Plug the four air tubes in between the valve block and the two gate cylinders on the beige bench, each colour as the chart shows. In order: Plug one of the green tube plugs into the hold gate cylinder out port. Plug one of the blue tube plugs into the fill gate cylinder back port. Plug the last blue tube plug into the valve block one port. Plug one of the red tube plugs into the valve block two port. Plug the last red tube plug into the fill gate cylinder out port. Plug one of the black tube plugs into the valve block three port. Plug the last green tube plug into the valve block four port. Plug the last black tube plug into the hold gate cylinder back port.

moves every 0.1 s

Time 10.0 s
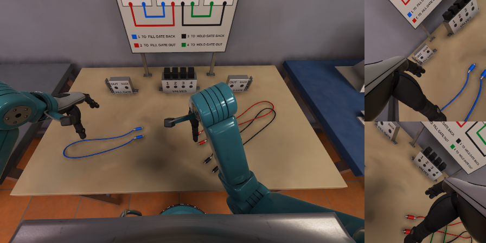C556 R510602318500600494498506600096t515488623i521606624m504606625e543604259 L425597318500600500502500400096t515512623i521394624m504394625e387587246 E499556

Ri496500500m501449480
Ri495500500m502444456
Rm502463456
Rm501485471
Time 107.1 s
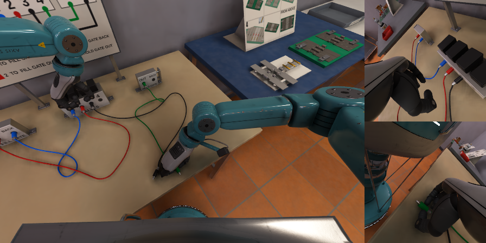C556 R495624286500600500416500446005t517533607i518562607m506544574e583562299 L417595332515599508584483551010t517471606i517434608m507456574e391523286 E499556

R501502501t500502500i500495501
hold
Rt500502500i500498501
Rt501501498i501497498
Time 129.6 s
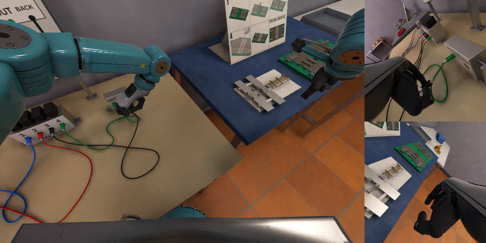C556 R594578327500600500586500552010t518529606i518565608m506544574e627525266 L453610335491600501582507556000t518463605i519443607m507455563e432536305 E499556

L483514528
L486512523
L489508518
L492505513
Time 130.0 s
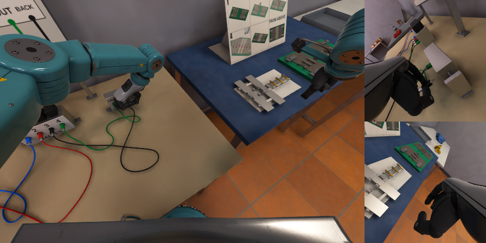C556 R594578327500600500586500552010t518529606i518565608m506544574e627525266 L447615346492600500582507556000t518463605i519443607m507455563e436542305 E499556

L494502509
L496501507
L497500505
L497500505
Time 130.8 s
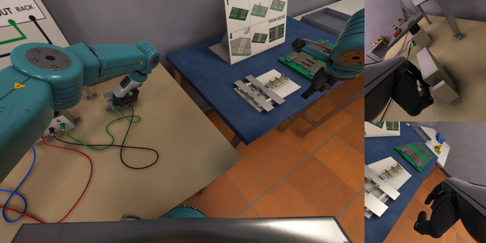C556 R594578327500600500586500552010t518529606i518565608m506544574e627525266 L444615350492600500580507559000t516463605i519443607m507455563e440545305 E499556

L495499508501497500500t504484492i504517487
L494499507501498500500
L495500506
hold
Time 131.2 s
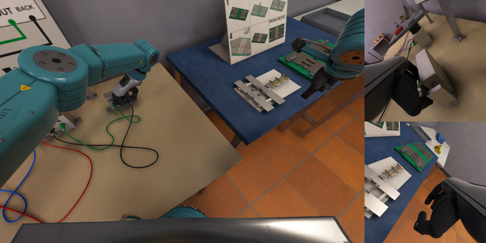C556 R594578327500600500586500552010t518529606i518565608m506544574e627525266 L444615352492600501578506562000t515463605i519443607m507455563e442546305 E499556

L498500502500503501500
L499500499500505501500
hold
L499500500
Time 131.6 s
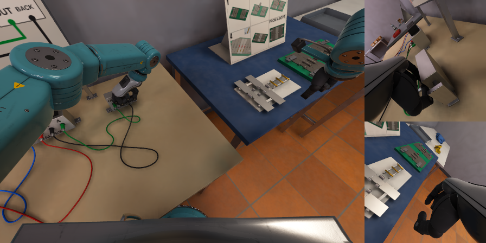C556 R594578327500600500586500552010t518529606i518565608m506544574e627525266 L444615351491600501581507558000t516463605i519443607m507455563e440544305 E499556

hold
hold
L500500499
L501500497
hold
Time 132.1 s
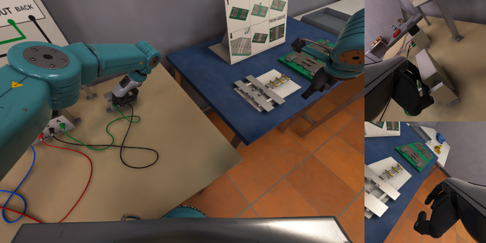C556 R594578327500600500586500552010t518529606i518565608m506544574e627525266 L444615351491600501581506558000t517464605i519443607m507455563e440544305 E499556

L501500498
hold
hold
L500500500500500500500
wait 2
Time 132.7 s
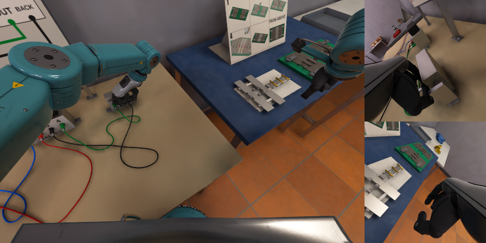C556 R594578327500600500586500552010t518529606i518565608m506544574e627525266 L444615351491600501581507558000t517464605i519443607m507455563e440544305 E499556

hold
L500500498t502490496i502511493
L501500498t500498499i500502499
L501500498t500501500i500499500
Lt500501500i500498500
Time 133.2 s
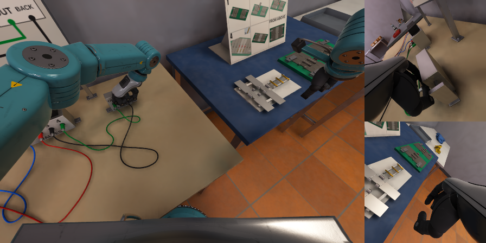C556 R594578327500600500586500552010t518529606i518565608m506544574e627525266 L444615350491600501581507558001t517465606i519443607m507455563e440544305 E499556

Lt500502501i500498500
L500500499t500502500i500498500
L501495498t499506500i499494500m500501503
L502488497499500500500t500506500m500501506
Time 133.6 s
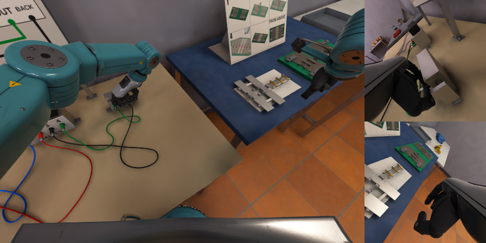C556 R594578327500600500586500552010t518529606i518565608m506544574e627525266 L444614350491600501581507558005t517468606i519439607m507455563e439543305 E499556

L504481494t500504500
L507476489500501499500t500501500m500500506
L511472482501501497500t500499500m500500506
L512469476501502496500
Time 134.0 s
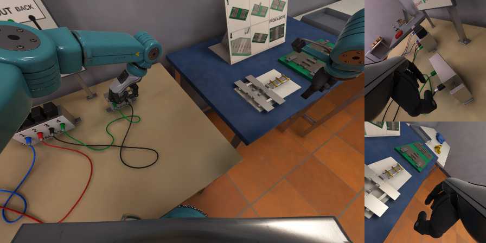C556 R594578327500600500586500552010t518529606i518565608m506544574e627525266 L447605345493600502582505557011t517472606i518435607m507456571e432535305 E499556

L511468472502502494500e474464494
L509469470502502491500e475458491
L506470468502502490500m499500501e473460487
L503471467502502490500
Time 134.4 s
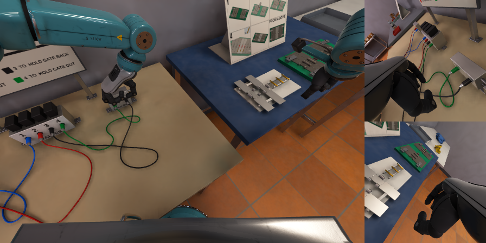C556 R594578327500600500586500552010t518529606i518565608m506544574e627525266 L452591333504600506584493554010t517471606i518435607m507456574e421519301 E499556

L501471467502501491500
L500472468501501493500
L500477473500502496500
L500483481500501498500
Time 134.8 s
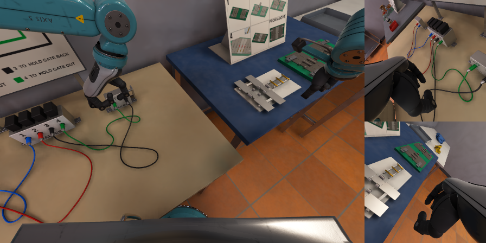C556 R594578327500600500586500552010t518529606i518565608m506544574e628525266 L452580320514599509584483551010t517471606i518435607m506456574e409510294 E499556

L501491490
hold
hold
hold
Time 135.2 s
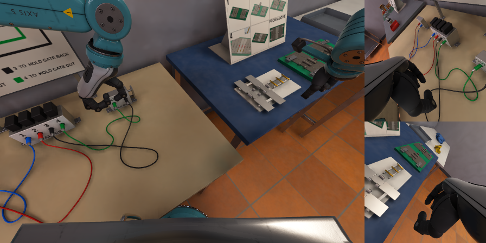C556 R594578327500600500586500552010t518529606i518565608m506544574e627525266 L452578317515599509584483552010t517471606i518435607m506456574e408509293 E499556

hold
hold
hold
hold
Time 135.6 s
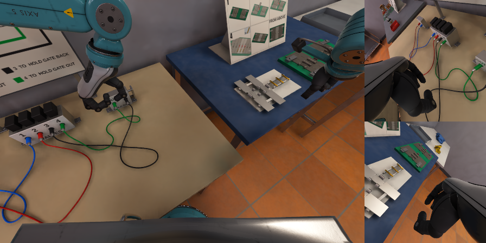C556 R594578327500600500586500552010t518529606i518565608m506544574e627525266 L452578317515599509584483552010t517471606i518435607m506456574e408509293 E499556

hold
hold
hold
hold
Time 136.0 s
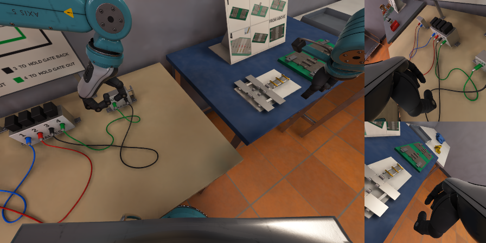C556 R594578327500600500586500552010t518529606i518565608m506544574e627525266 L452578317515599509584483552010t517471606i518435607m506456574e408509293 E499556

done
